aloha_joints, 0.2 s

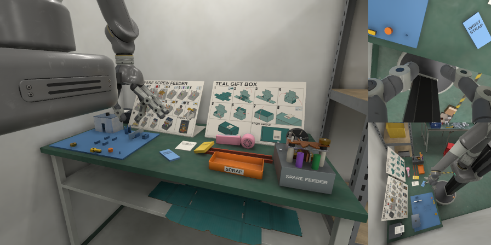R joints -40 26 -23 134 18 28 62, 419 127 971, 0 1 -100, 29 -96 -1, 32, tips 0 -28 176, 30 125 157, 0 27 178, -30 124 157. Torso joints 870. Base. Camera -99 -325 1130, 87 40 -27, 42 -91 -1
[-0.707, 0.445, -0.405, 2.332, 0.313, 0.495, 1.085, 0.21, 0.000, -0.028, 0.176, 0.030, 0.125, 0.157, 0.000, 0.027, 0.178, -0.030, 0.124, 0.157, 0.870, 0.000, 0.000, 0.000]

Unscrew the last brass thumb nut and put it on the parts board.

[-0.660, 0.444, -0.499, 2.349, 0.363, 0.516, 1.192, 0.21, 0.000, -0.028, 0.176, 0.030, 0.125, 0.157, 0.000, 0.027, 0.179, -0.030, 0.124, 0.158, 0.870, 0.000, 0.000, 0.000]
